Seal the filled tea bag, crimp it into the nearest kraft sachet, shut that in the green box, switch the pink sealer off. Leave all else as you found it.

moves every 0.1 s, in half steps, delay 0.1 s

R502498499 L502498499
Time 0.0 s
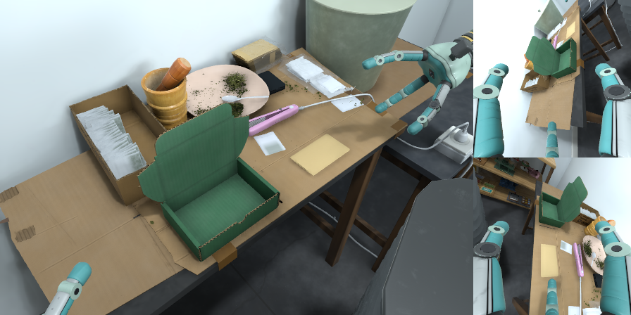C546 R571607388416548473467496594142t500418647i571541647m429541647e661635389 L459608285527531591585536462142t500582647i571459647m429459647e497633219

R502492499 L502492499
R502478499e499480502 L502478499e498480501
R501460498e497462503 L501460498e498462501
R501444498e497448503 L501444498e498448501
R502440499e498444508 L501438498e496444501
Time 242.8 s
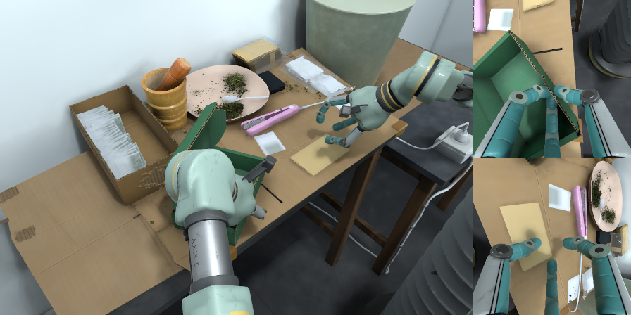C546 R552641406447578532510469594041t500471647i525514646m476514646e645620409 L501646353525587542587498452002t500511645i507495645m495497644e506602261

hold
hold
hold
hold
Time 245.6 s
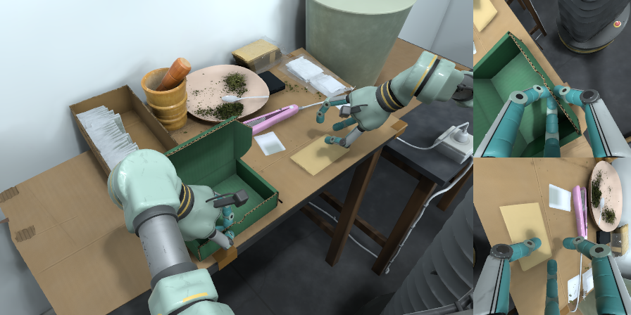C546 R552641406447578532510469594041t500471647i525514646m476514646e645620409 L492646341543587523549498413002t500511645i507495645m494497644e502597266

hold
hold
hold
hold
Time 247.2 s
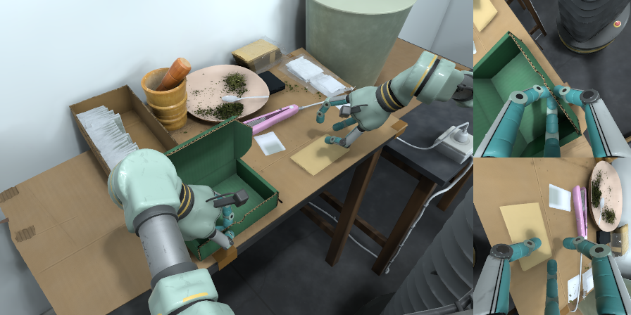C546 R552641406447578532510469594041t500471647i525514646m476514646e645620409 L492646341543587523549498413002t500511645i507495645m494497644e502597266

hold
hold
hold
hold
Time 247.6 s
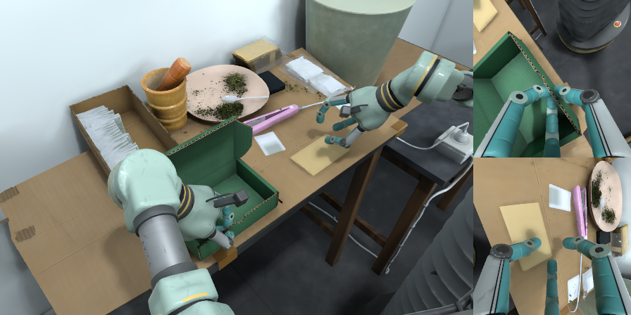C546 R552641406447578532510469594041t500471647i525514646m476514646e645620409 L492646341543587523549498413002t500511645i507495645m494497644e502597266

hold
hold
hold
hold
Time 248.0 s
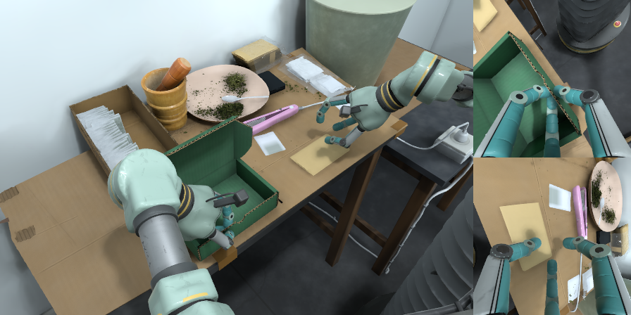C546 R552641406447578532510469594041t500471647i525514646m476514646e645620409 L492646341543587523549498413002t500511645i507495645m494497644e502597266

hold
hold
hold
hold
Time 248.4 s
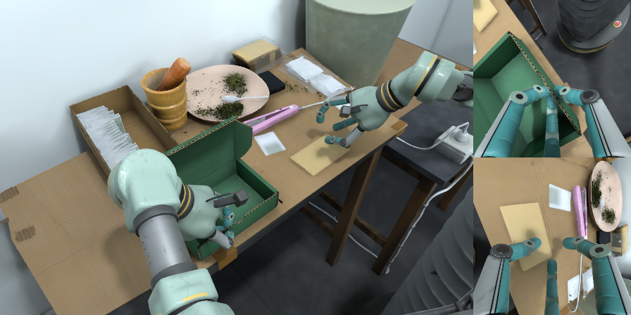C546 R552641406447578532510469594041t500471647i525514646m476514646e645620409 L492646341543587523549498413002t500511645i507495645m494497644e502597266

hold
hold
hold
hold
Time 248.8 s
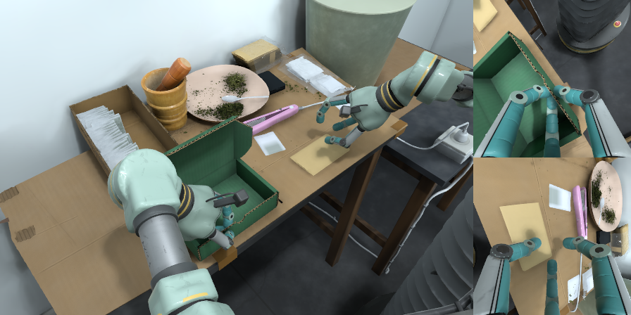C546 R552641406447578532510469594041t500471647i525514646m476514646e645620409 L492646341543587523549498413002t500511645i507495645m494497644e502597266

hold
hold
hold
hold
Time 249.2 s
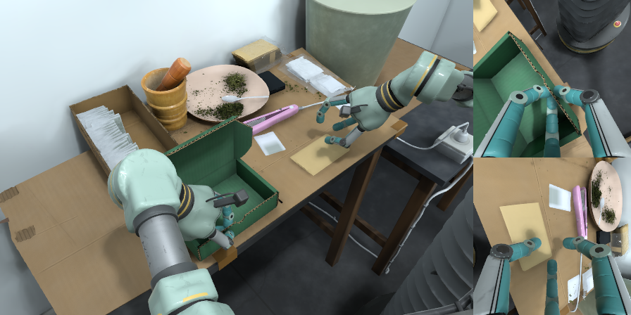C546 R552641406447578532510469594041t500471647i525514646m476514646e645620409 L492646341543587523549498413002t500511645i507495645m494497644e502597266

hold
hold
hold
hold
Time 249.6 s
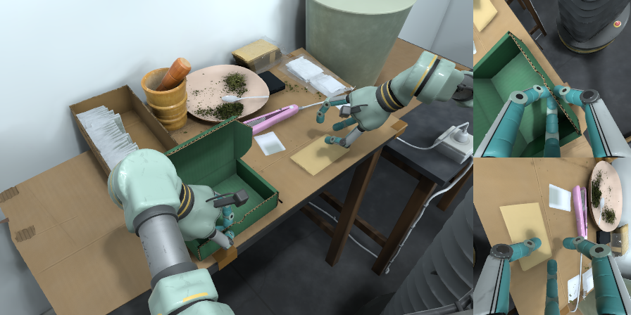C546 R552641406447578532510469594041t500471647i525514646m476514646e645620409 L492646341543587523549498413002t500511645i507495645m494497644e502597266

hold
hold
hold
hold
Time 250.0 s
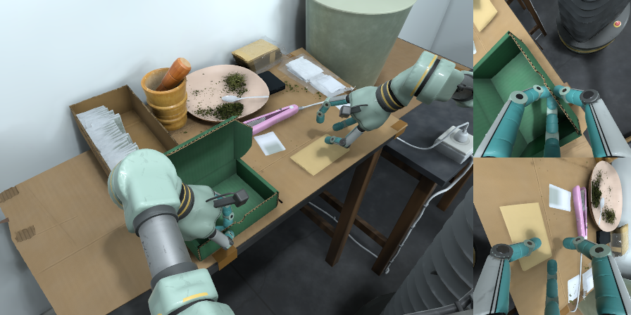C546 R552641406447578532510469594041t500471647i525514646m476514646e645620409 L492646341543587523549498413002t500511645i507495645m494497644e502597266

hold
hold
hold
hold
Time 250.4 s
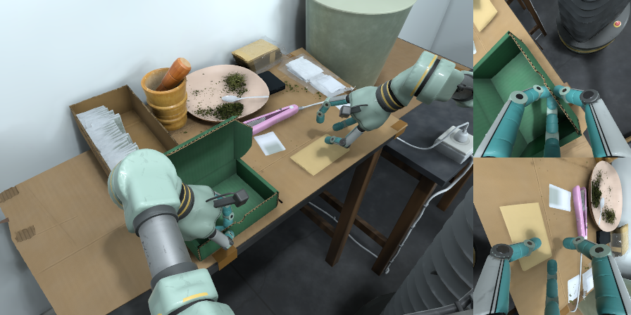C546 R552641406447578532510469594041t500471647i525514646m476514646e645620409 L492646341543587523549498413002t500511645i507495645m494497644e502597266

hold
hold
hold
hold
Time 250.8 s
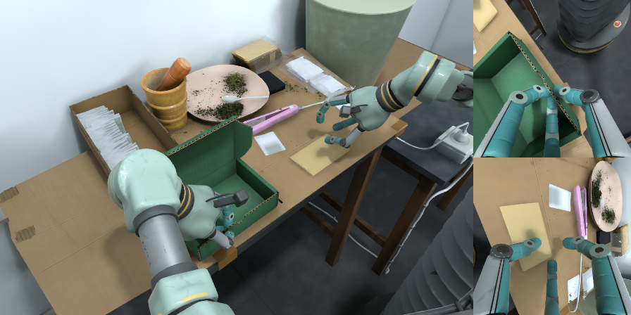C546 R552641406447578532510469594041t500471647i525514646m476514646e645620409 L492646341543587523549498413002t500511645i507495645m494497644e502597266

hold
hold
hold
hold
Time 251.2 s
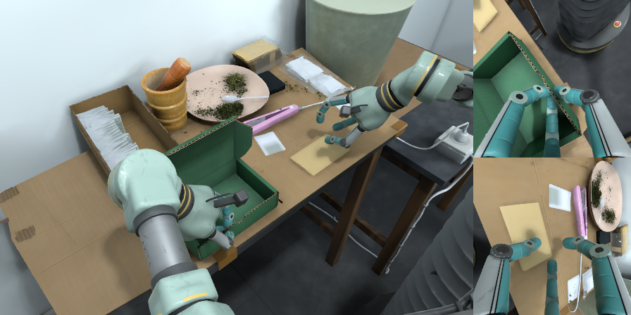C546 R552641406447578532510469594041t500471647i525514646m476514646e645620409 L492646341543587523549498413002t500511645i507495645m494497644e502597266

hold
hold
hold
hold
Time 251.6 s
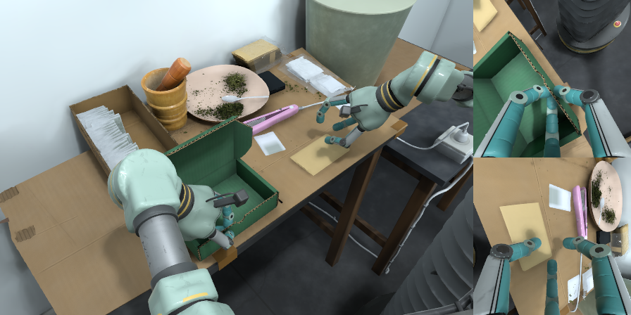C546 R552641406447578532510469594041t500471647i525514646m476514646e645620409 L492646341543587523549498413002t500511645i507495645m494497644e502597266

hold
hold
hold
hold
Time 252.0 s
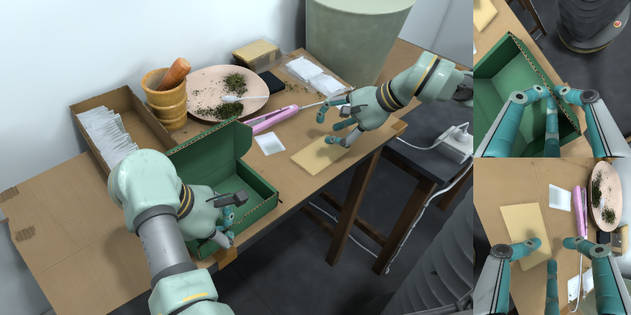C546 R552641406447578532510469594041t500471647i525514646m476514646e645620409 L492646341543587523549498413002t500511645i507495645m494497644e502597266

hold
hold
hold
hold
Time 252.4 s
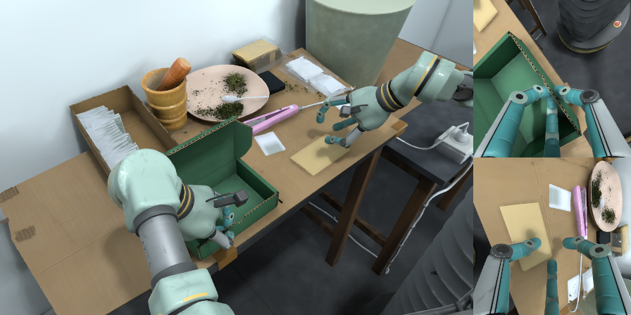C546 R552641406447578532510469594041t500471647i525514646m476514646e645620409 L492646341543587523549498413002t500511645i507495645m494497644e502597266

hold
hold
hold
hold
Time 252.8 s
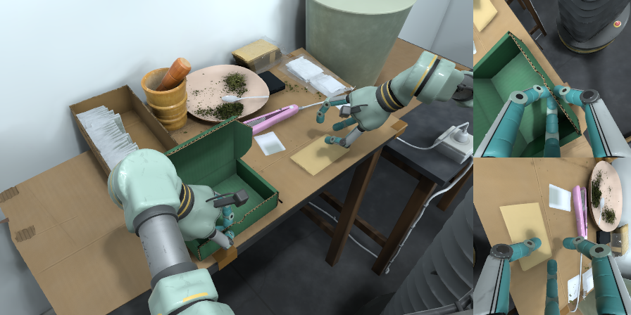C546 R552641406447578532510469594041t500471647i525514646m476514646e645620409 L492646341543587523549498413002t500511645i507495645m494497644e502597266

hold
hold
hold
hold
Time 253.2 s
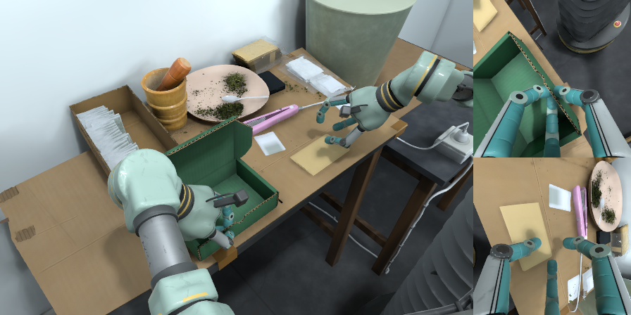C546 R552641406447578532510469594041t500471647i525514646m476514646e645620409 L492646341543587523549498413002t500511645i507495645m494497644e502597266

hold
hold
hold
hold
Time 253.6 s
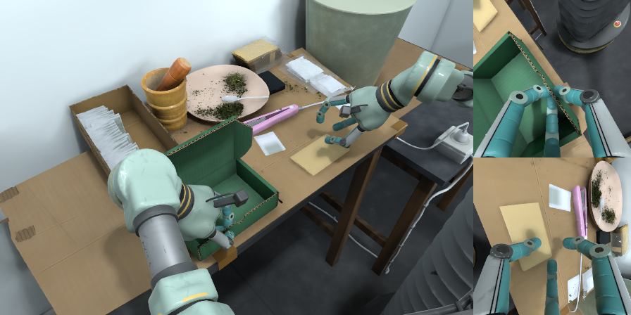C546 R552641406447578532510469594041t500471647i525514646m476514646e645620409 L492646341543587523549498413002t500511645i507495645m494497644e502597266

hold
hold
hold
hold
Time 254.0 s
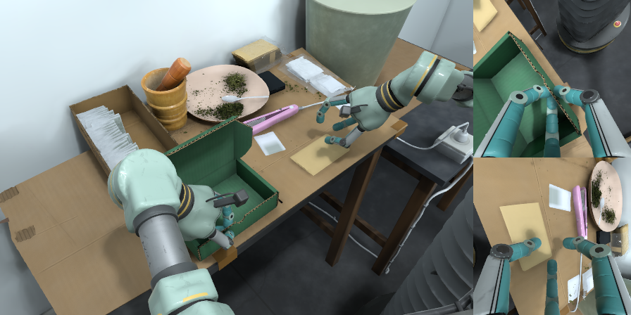C546 R552641406447578532510469594041t500471647i525514646m476514646e645620409 L492646341543587523549498413002t500511645i507495645m494497644e502597266

hold
hold
hold
hold
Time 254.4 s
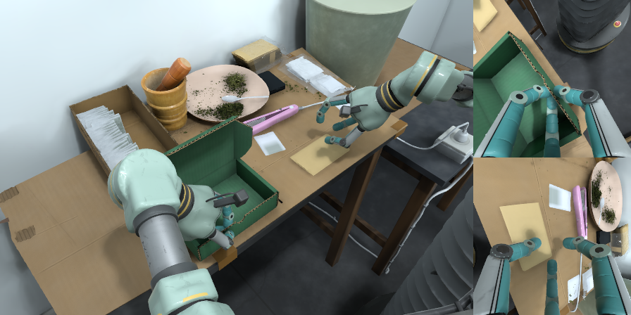C546 R552641406447578532510469594041t500471647i525514646m476514646e645620409 L492646341543587523549498413002t500511645i507495645m494497644e502597266

hold
hold
hold
hold
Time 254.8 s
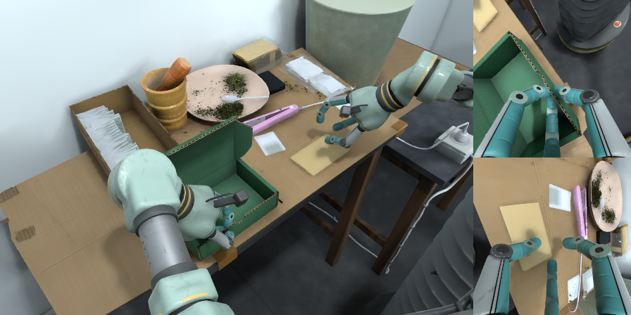C546 R552641406447578532510469594041t500471647i525514646m476514646e645620409 L492646341543587523549498413002t500511645i507495645m494497644e502597266

hold
hold
hold
hold
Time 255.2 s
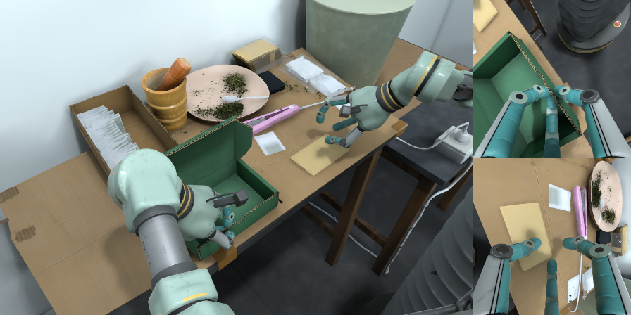C546 R552641406447578532510469594041t500471647i525514646m476514646e645620409 L492646341543587523549498413002t500511645i507495645m494497644e502597266

hold
hold
hold
hold
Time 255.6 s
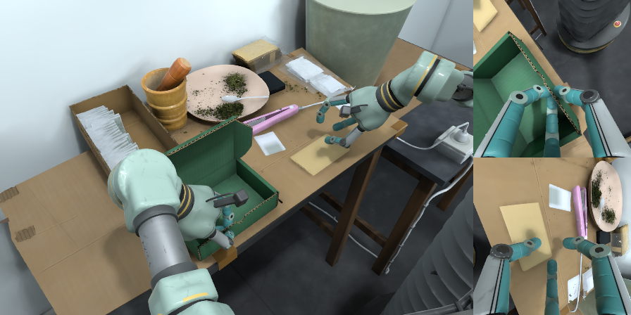C546 R552641406447578532510469594041t500471647i525514646m476514646e645620409 L492646341543587523549498413002t500511645i507495645m494497644e502597266

hold
hold
hold
hold
